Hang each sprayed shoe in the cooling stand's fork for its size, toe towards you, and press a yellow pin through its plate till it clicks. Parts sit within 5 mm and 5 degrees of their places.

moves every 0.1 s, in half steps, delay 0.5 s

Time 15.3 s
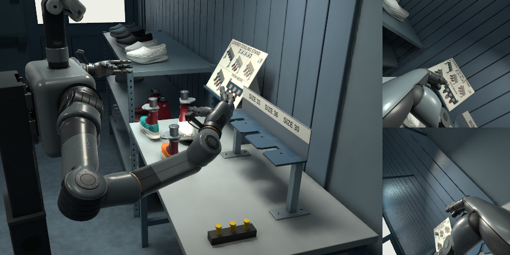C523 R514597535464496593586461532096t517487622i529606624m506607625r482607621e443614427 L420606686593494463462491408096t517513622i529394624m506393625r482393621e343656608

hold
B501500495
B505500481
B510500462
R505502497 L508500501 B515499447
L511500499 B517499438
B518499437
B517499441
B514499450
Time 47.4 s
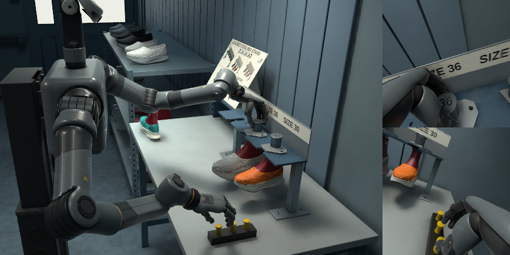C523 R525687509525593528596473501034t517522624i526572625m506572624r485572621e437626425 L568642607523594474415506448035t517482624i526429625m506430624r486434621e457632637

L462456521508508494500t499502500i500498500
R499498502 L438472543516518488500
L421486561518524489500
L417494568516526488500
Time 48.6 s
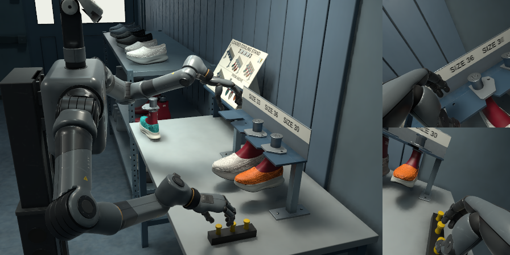C523 R525687509525593528596473501034t517522624i526572625m506572624r485572621e437627425 L539630629530594486406527479056t517490624i527417625m506417625r484417621e428630658

L425508575512528495500t500501500e424496488
L427508575512528495500e440504483
L425510576512530495500e454510481
L424512578511530497500
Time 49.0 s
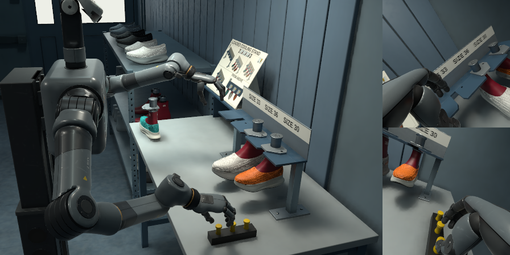C523 R525687509526593528596473501034t517522624i526572625m506572624r485572621e437626425 L522630644533594490406533503059t517491624i527415625m506416625r484416621e403626663

L426512579513530498500
L427514577513530498500
L425516576513530498500
L425516576514530496500
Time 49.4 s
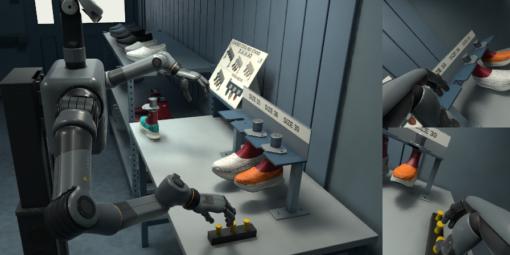C523 R525687509525593528596473501034t517522624i526572625m506572624r485572621e437626425 L505631660535593492411536527062t517492624i527414625m506414625r484414621e386625661

L425518576514530496500
L427520577515530499500
L427522577515530499500
L427524575518530497500
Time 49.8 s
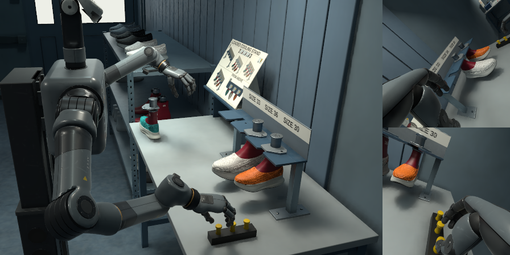C523 R525687509525593528596473501034t517522624i526572625m506572624r485572621e437626425 L489634677536593494421534550062t517492624i527414625m506414625r484414621e381627657

L428526571520530498500
L432528566519528500500e507470517
L442528557519524500500e494458517
L452526545519520500500e492464512
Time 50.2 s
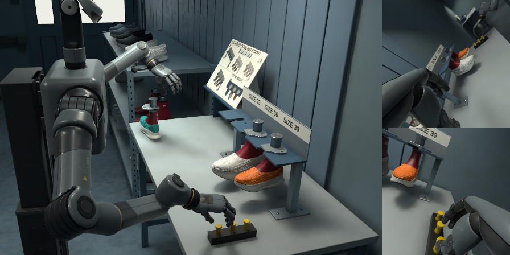C523 R525687509526593528596473501034t517522624i526572625m506572624r485572621e437626425 L473637693539592496436530571062t517492624i527414625m506414625r484414621e380627658

L465518529515514501500e496480507
L480514517510508501500
L491508510506504502500
hold
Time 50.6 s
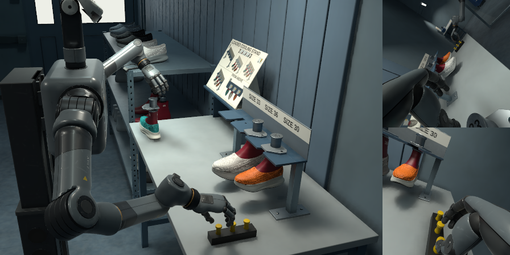C523 R525687509526593528596473501034t517522624i526572625m506572624r485572621e437626425 L458642708541591501454520587062t517492624i527414625m506414625r484414621e382622661

hold
hold
R500500500
hold
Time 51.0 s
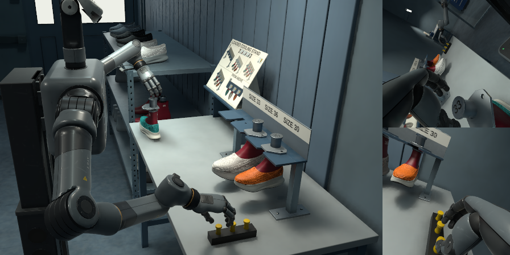C523 R525687509525593528596473501034t517522624i526572625m506572624r485572621e437627425 L451646714542591506463511592062t517492624i527414625m506414625r484414621e381617662

hold
L500502500
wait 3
R499514497499500502500 L501516498
R497528495 L501532496t500498500i500501500m500503500r500503500
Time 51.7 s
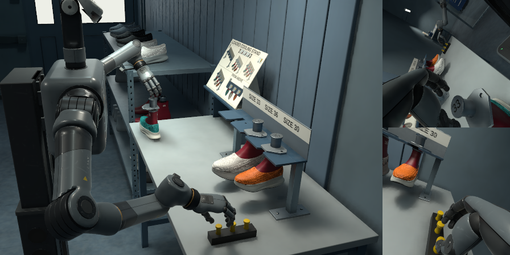C523 R525687509525593528596473501034t517522624i526572625m506572624r485572621e437627425 L451646715541591506463511592062t517492624i527414625m506414625r484414621e381617663

R497534495 L501538498501502498500t500495500i500503500m500505500r500505500
R499534497 L501536498m500505500
R498530499 L501532498500500500500t500496500i500504500m500504500r500504500
R500522500 L500524500t500497500i500503500r500503500
R500512500 L500514500i500504500
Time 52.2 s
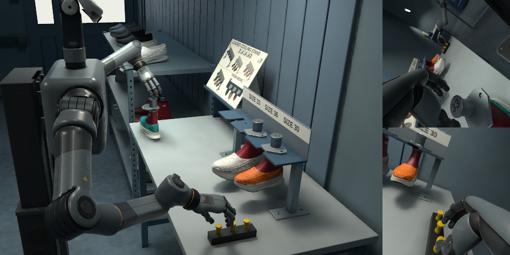C523 R525689508525593528596474501034t517522624i526572625m506572624r485572621e437627426 L451648714541591506463511592062t517492624i527414625m506414625r484414621e381618662

Lt500493499i500503499m500503499
R500506500 Lt500499500m500501500
hold
Rt500498500 Lm500499500
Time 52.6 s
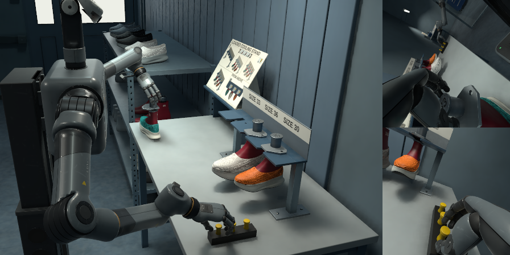C523 R524696508525593528597474501034t517522624i526572625m506572624r485572621e435631428 L452656714542591505464511592053t517488624i527417625m506420625r484419621e382621661

Rt500497500 Lm500499500
Rt500497501
Rt499496501 L502498501
hold
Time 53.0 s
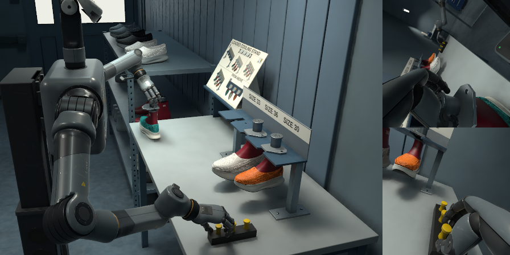C523 R524697508525593528597474501032t517523623i526572625m506572624r485572621e435632428 L451658714542591506464511592045t517484623i526421624m506422624r485421621e382621661

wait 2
R503508499500498500500t500503500i500495500m500496500r500495500 Lt500495500i500505501m500505500r500505500
L502502501500502500500
Rt500504500i500495500m500496500r500494500 Lt500495500m500505500r500505500
R503508499t500503500i500495500m500496500r500494500 L503500499t500496500i499506500m500505500r500506500
Rt499502500i500495500m500496500r500494500 Lt500496500i499507500m500505501r500506500
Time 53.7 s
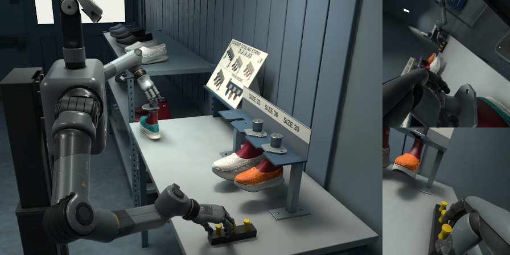C523 R524697508525593528597474501032t517523623i526572625m506572624r485572621e435632428 L451657714542591506463511592047t517485624i526421624m506421624r485421621e382621661

Rt499502500i500495500m500496500r501494500 Lt500496499i499507499m500505500r500506500
Rt499502501i500495500m500496500r501494500 Lt500494499m500501500r500505500
Rt499502501i500495500m500496500r501494500 Lt502479495i499512497m500505498
Rt499502500i499495500m500495500r501494500 Lt503465488i499519494m500509496
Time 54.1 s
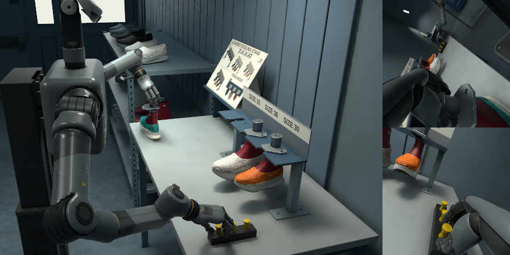C523 R524697508524593528597474502024t517527623i525567625m506568624r486567621e435632428 L451658714542591505464511593038t517480624i526426625m506426624r485426621e383621661

Rt499504500i499494500m500495500r501494500 Lt504462486i498521493m500511496
Rt499500500i500500499m500495500 Lt505462485i498524492m500513496r500502500
Ri500500499m500495500 Lr500503500
Rt500501500i500498499m500501500r500498499
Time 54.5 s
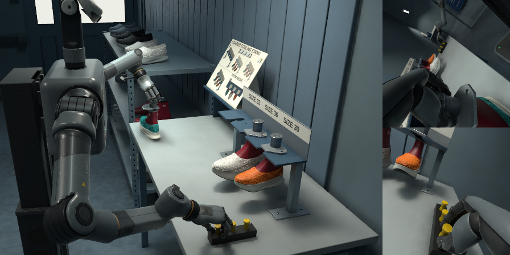C523 R524697508524593528597474502015t518530623i525560625m506563624r486559621e435632428 L452658714542591505464511593033t517479624i526430625m506429625r486433621e382621661

R503502499t501514496i499488497m500497498
R503490499t503528489i498481493m500493496r500499500
R503472499t504537482i498476490m500489495
R503458499t505536482i498479490m500490495e511470485
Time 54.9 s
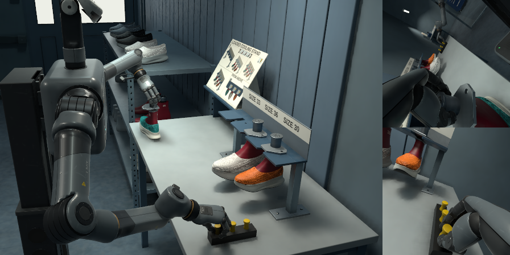C523 R524697508524593528597474502010t517532624i525559625m506557625r487552621e435632428 L451658714542591505464511593030t516476623i526431625m506429625r486435621e382621661

R502454501t506537482m500490495r500499500 L503498499
R504460501m500489495 L503486499501500503500
R501474498i499484492m500487493 L503472499505500504500
R501484498t509535482 L501460496508502501500
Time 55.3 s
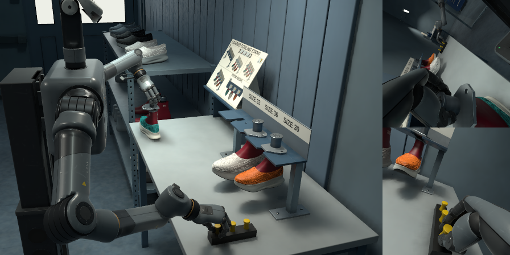C523 R524696508524593528597475502006t516533623i524555624m506556624r487551621e435632428 L451658714541591505464511593030t516476623i526431625m506429625r486436621e382621661

L497454495508500501500
L497458495508500502500
L497462497508500502500
L496476499
